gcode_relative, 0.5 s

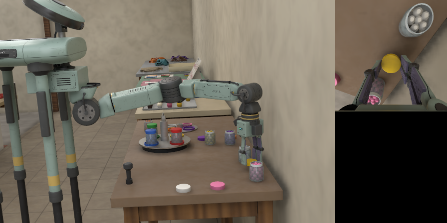R 858 -204 44, 0 0 -100, 87 49 0, 47. Base. Camera 599 -1694 539, -2 98 -20, 100 1 -5

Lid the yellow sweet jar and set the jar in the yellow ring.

G91 G1 X-27.3 Y90.6 Z56.1 A0.0 B0.0 C0.0 S37.9
